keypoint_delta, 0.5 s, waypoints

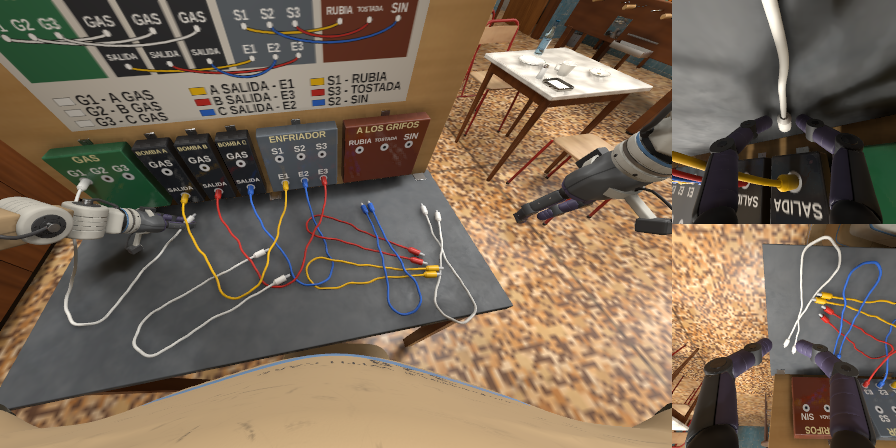R 366 326 252, -3 98 20, -99 0 -17, 27, tips 0 -22 146, 0 22 146. L -459 551 406, 23 79 57, -93 0 37, 27, tips 0 22 146, 0 -21 146. Base. Head 0 54. Camera 567, 0 81 58, 100 0 0

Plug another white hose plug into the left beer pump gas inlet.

R500500500505500500496500498t500500500i500500500 L500502504497499501505500497t500500500i500500500 B500500500 E500500
